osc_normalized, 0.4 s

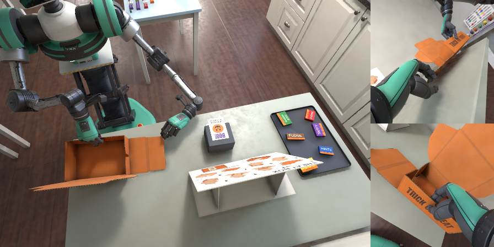R 513 29 112, -15 0 -99, 99 2 -15, 0, tips 16 42 121, 21 55 123, 5 52 124, -10 43 56, -22 42 51. L 543 314 34, 37 -63 -68, -35 59 -73, 15, tips 15 -31 124, 24 -62 125, 6 -61 124, -10 -40 66, -21 -39 60. Base. Camera 1030 304 927, -50 11 -86, 28 96 -4

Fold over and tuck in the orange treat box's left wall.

[-0.128, 0.008, -0.217, 0.009, -0.194, 0.132, 1.00, 0.000, 0.000, 0.000, 0.000, 0.000, 0.000, 0.000, 0.000, 0.000, 0.000, 0.000, 0.000, 0.000, 0.000, 0.000, -0.002, -0.075, -0.011, 0.000, 0.000, 0.000, 0.66, 0.000, 0.000, 0.000, 0.000, 0.000, 0.000, 0.002, -0.011, 0.007, 0.000, 0.000, 0.000, 0.000, 0.000, 0.000, 0.000, 0.000, 0.000]
